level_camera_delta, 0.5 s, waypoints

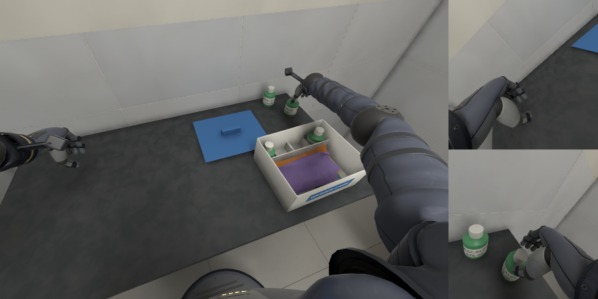R 339 509 754, -14 94 31, 55 -19 81, 47, tips 15 17 125, 21 78 126, 4 79 125, -13 79 122, -27 82 110. L -400 395 304, -3 99 13, 20 14 -97, 28, tips 15 -25 124, 21 -68 125, 4 -68 126, -12 -69 122, -28 -71 109. Base. Head -15 50. Camera 607, 0 77 64, 100 0 0

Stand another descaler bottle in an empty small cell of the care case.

R500505500500500502488t500505499i500493499m500493500r500492500l500494500 L500500500500500500501t500501501i500500500r500500500l500500500 B500500500
